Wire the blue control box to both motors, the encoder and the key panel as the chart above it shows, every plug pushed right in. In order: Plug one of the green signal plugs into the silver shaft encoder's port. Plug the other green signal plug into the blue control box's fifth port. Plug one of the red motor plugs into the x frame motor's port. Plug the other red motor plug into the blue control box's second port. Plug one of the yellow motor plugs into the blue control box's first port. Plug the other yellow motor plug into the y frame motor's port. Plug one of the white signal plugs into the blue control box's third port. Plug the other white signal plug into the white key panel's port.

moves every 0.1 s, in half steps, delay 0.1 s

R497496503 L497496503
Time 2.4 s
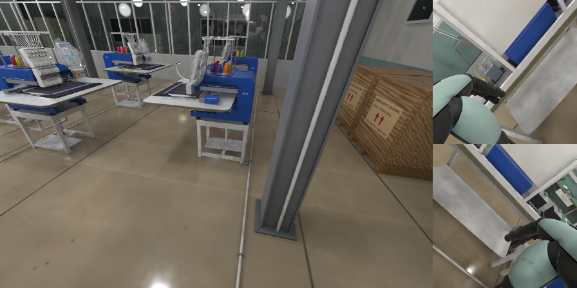C531 R153636000500600500595500470081t513490603i518589604m503590605e066572000 L220616000500600500405500530080t513510603i518411604m503411605e190606000

R497492503 L497492503
R497480503e500486500 L497480503e501476504
R497466503e496480499 L499466504e500454508
R496452501499500499500e494468500 L497452506499500499500e497442509
R496448501e494464500 L496448504e496440504
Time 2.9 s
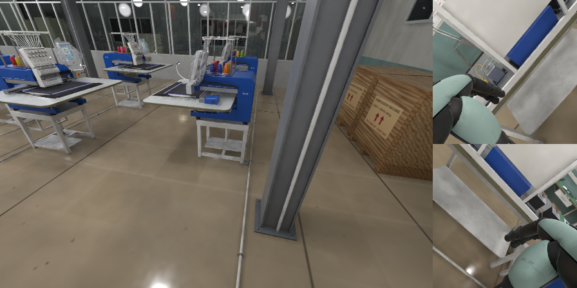C531 R153632000500600500595500470081t513490603i518589604m503590605e066568000 L220612000500600500405500530080t513510603i518411604m503411605e191600000

R496450501e496470499 L497450503e494444503
R499456501e496480496 L499456501e494448503
R499458501e497480497 L499460501e494452503
R499460501e497478497 L500460503e494454503
R500460503e500476497 L499460504e494454503
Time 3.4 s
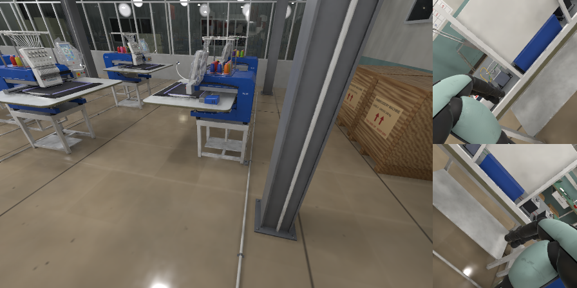C531 R152618000500600500595500470081t513490603i518589604m503590605e065558000 L220598000500600500405500530080t513510603i518411604m503411605e190585000

R499458504e500472497 L499458504e496452501
R497456503e500468500 L499458504e496452501
R497456503e500466500 L499458504500500500500e496452501
R500458503e501466499 L500458503e497452500
R500464503e501470499 L500464503e499456501
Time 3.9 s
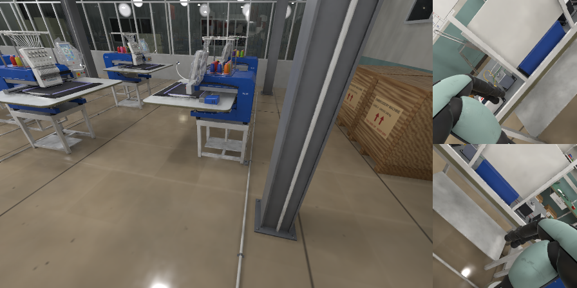C531 R152607000500600500595500470081t513490603i518589604m503590605e065549000 L220587000500600500405500530080t513510603i518411604m503411605e189572000

R499476501e503478497 L500476503e497464503
R499486501e501488499 Le499480501
Re499498499 L497496503
hold
R499494504500500500500
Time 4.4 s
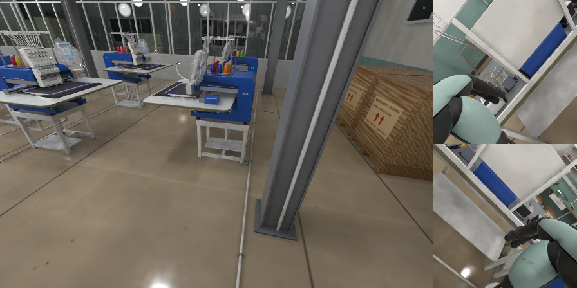C531 R152604000500600500595500470081t513490603i518589604m503590605e065544000 L220584000500600500405500530080t513510603i518411604m503411605e188565000

hold
hold
R503498506503500497500
R512506514508500491500
R524516527514498483500
R536524538524498473500
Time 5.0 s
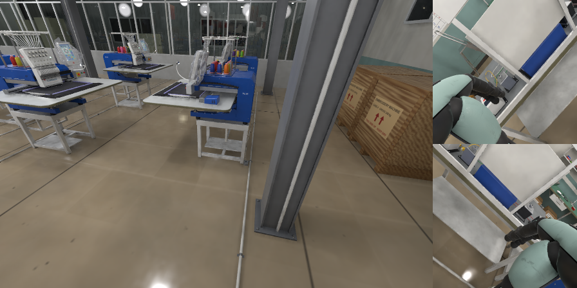C531 R154604000503600503595498470081t513490603i518589604m503590605e065546000 L220583000500600500405500530080t513510603i518411604m503411605e188565000

R542528546532500464500
R540528550539504457500
R533526552545506451500
R522524546544508448500e451644553
R505522538543514447500e439642577
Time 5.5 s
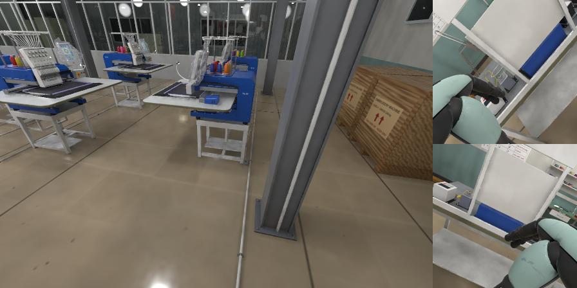C531 R166612000536587533591476465081t513490603i518589604m503590605e062573000 L220583000500600500405500530080t513510603i518411604m503411605e188565000

R486524531542516448500e425634603
R466526523535518453500e417618626
R451532516528520460500e414596643
R437540517522520469500e419572653
R431544519514518477500
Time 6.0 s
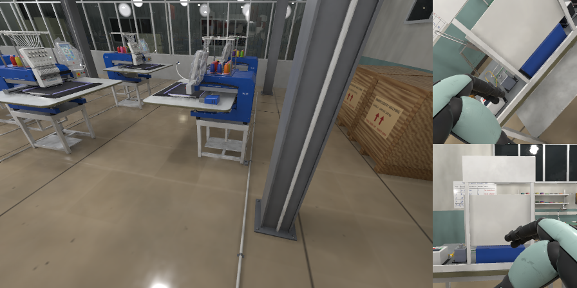C531 R162619000573548549568457441081t513490603i518589604m503590605e042606000 L220583000500600500405500530080t513510603i518411604m503411605e188565000

R430546524510514487500
R435544526507510493500e457508628
R445540525504508499500e471500611
R456532522503504503500e480496584
R471520516503502503500
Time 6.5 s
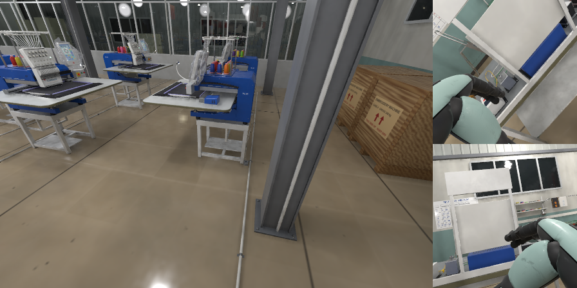C531 R145631000583535543555456429081t513490603i518589604m503590605e027612000 L220583000500600500405500530080t513510603i518411604m503411605e188565000

R486508509
hold
hold
hold
hold
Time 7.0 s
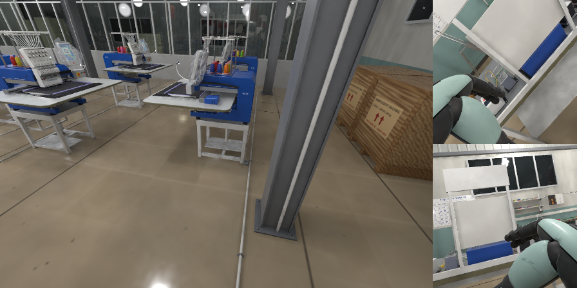C531 R141634000583536542555457428081t513490603i518589604m503590605e025611000 L220583000500600500405500530080t513510603i518411604m503411605e188565000

R497494503
R499492504
hold
R499496501
hold
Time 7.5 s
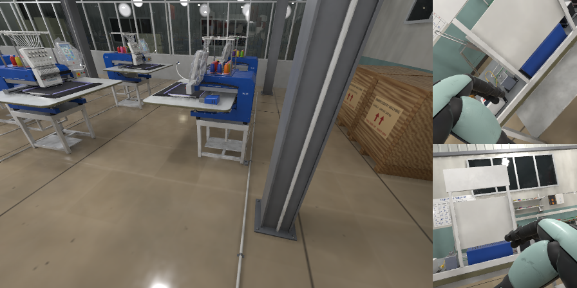C531 R141633000583536542555457428081t513490603i518589604m503590605e025611000 L220583000500600500405500530080t513510603i518411604m503411605e188565000

hold
L499498501
L499504501496498501500
L499518499490496504500
L500532497482494507500
L500546497473492507500e488558521
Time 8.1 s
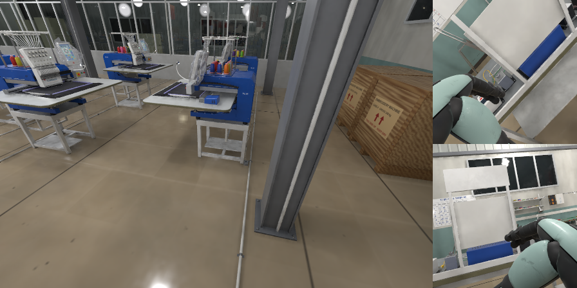C531 R141633000583536542555457428081t513490603i518589604m503590605e025611000 L220586000498600495404500528080t513510603i518411604m503411605e188567000

L501558499466490509500e481576526
L503566500459486511500e471588533
L504570507453482511500e461598540
L504570515448478508500e448604547
L506572528445474505500e431608553
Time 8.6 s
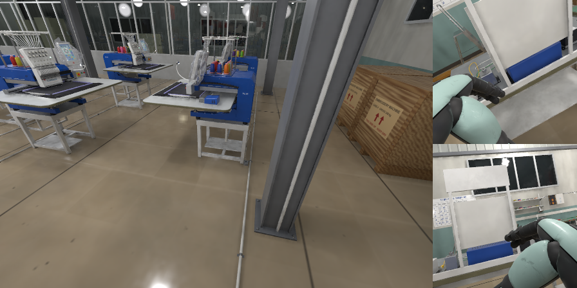C531 R141633000583536542555457428081t513490603i518589604m503590605e025611000 L221602000492593463402498517080t513510603i518411604m503410605e181587000

L508568544443472501500e413608558
L505564564445470497500e396604561
L500560583448468491500e379596564
L493556602452466484500e365582564
L482550619459466479500e354566562
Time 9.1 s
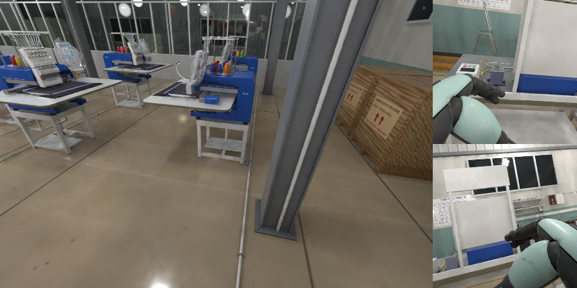C531 R141633000583536542555457428081t513490603i518589604m503590605e025611000 L223621000511559420401502488080t513510603i518411604m503410605e157615000

L465544631469470475500
L448536634477474472500
L433528633484478471500e339514545
L421522624492484470500e346496540
L411516609501492473500
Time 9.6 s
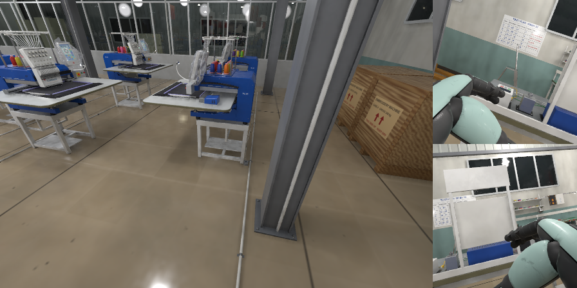C531 R141633000583536542555457428081t513490603i518589604m503590605e025611000 L211630000543533416410520462080t513510603i518411604m503410605e116626000

L407512593508498477500
L409508576510502481500
L415506559511506486500e400460511
L424504546511508489500e415462504
L435502532510508493500e434466502
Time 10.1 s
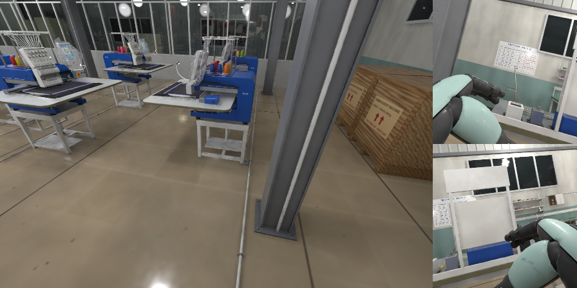C531 R140633000583535542555457428081t513490603i518589604m503590605e025611000 L186633000548532418415539466080t513510603i518411604m503410605e082618000

L451502522508506497500e452472504
L469500515504506499500e469480500
L485500507501504499500
hold
hold
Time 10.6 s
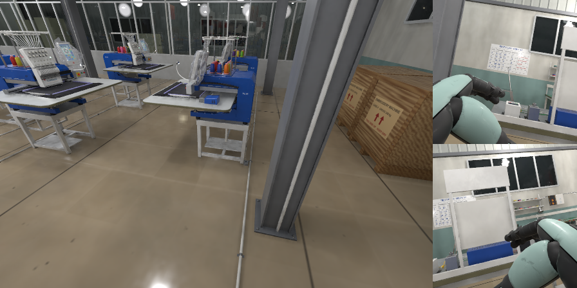C531 R141633000583535542555457428081t513490603i518589604m503590605e025611000 L175634000545535418414543472080t513510603i518411604m503410605e070611000

hold
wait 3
L504496499
hold
hold
hold
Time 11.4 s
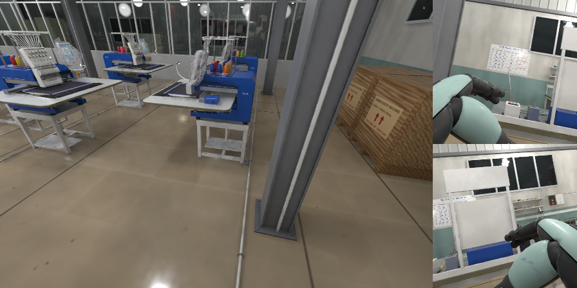C531 R140633000583536542555457428081t513490603i518589604m503590605e025611000 L176634000545535418414543472080t513510603i518411604m503410605e070611000

B500501501
B499504503
B498508506
B497512509
B496516512
B494519515
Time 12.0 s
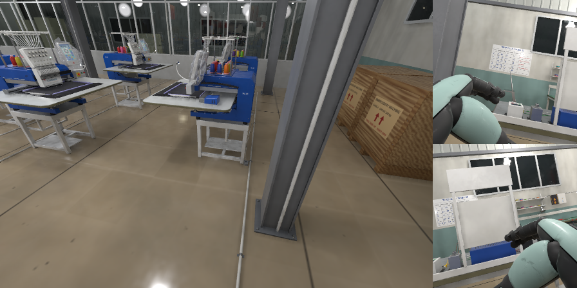C531 R142633000583535544556457429081t513490603i518589604m503590605e026611000 L175634000546535419415543470080t513510603i518411604m503410605e069611000

B493523517
B493526520
B492529522
B491533525
B490536528
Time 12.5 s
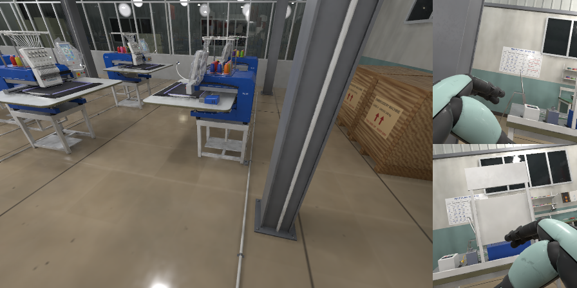C531 R146633000580535549560457433081t513490603i518589604m503590605e030611000 L173634000551535422417543465080t513510603i518411604m503410605e063611000

B489539530
B487542532
B486545534
B486548537
B485551539
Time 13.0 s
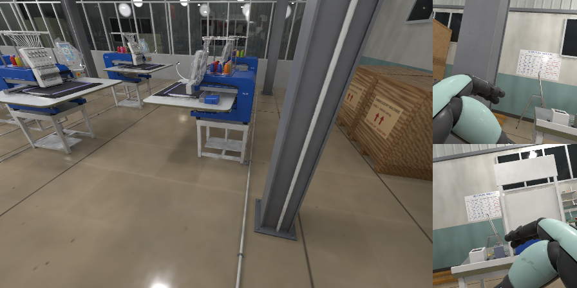C531 R153633000574536557567457440081t513490603i518589604m503590605e036611000 L166634000560535428421543456080t513510603i518411604m503410605e051611000

B484553540
B484555542
B483558545
B482560546
B481562547
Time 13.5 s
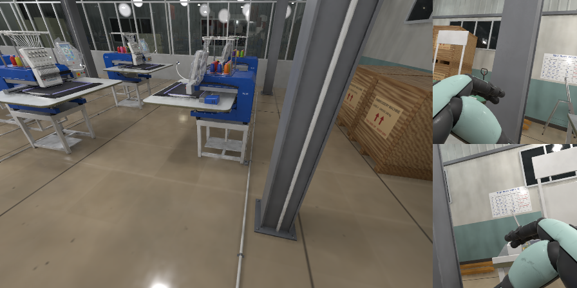C531 R156633000564536568576457451081t513490603i518589604m503590605e041611000 L151634000570535438429543445080t513510603i518411604m503410605e032611000

B480563549
B480565550
B479567551
B479568552
B479569554
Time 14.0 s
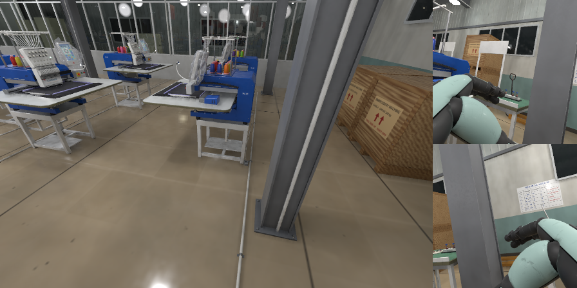C531 R150633000549536580584457468081t513490603i518589604m503590605e041611000 L121634000581535454442543431080t513510603i518411604m503410605e005611000

B478570554
B477571554
B478571555
B478572555
B477572555
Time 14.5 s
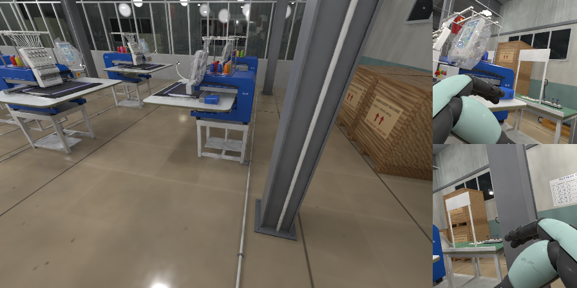C531 R133633000531536588589457486081t513490603i518589604m503590605e036611000 L081634000589535471457543420080t513510603i518411604m503410605e000611000

B477572556
B477572556
B478571555
B478571554
B478570554
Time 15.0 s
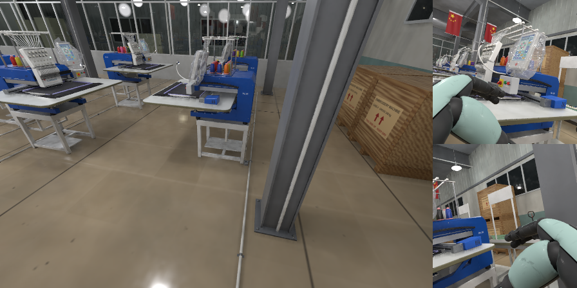C531 R105633000512536593590457505081t513490603i518589604m503590605e025611000 L032634000593535491475543413080t513510603i518411604m503410605e000611000

B478569553
B479568552
B479567552
B479566551
B480564549
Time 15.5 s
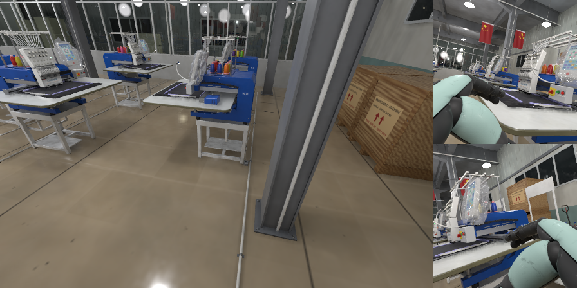C531 R070633000493536593587457523081t513490603i518589604m503590605e008611000 L000634000593535510493543410080t513510603i518411604m503410605e000611000

B481563548
B482561547
B482558545
B483556543
B484554541
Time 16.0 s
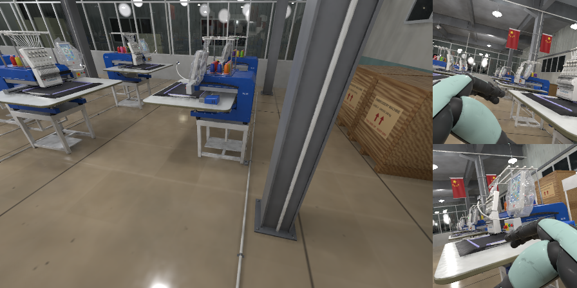C531 R031633000476536590582457539081t513490603i518589604m503590605e000611000 L000634000590535527510543410080t513510603i518411604m503410605e000611000

B485551539
B485549538
B486546536
B487543533
B489540530
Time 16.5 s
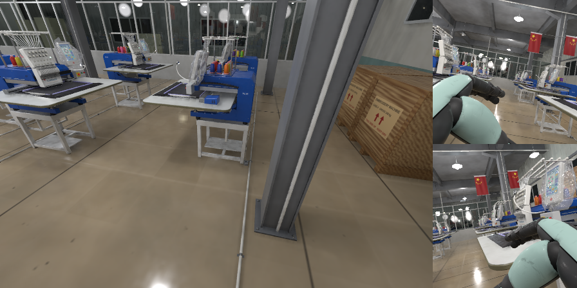C531 R000633000464536586576457549081t513490603i518589604m503590605e000611000 L000634000585535539522543412080t513510603i518411604m503410605e000611000

B490537528
B490534526
B491531524
B492528521
B493524518
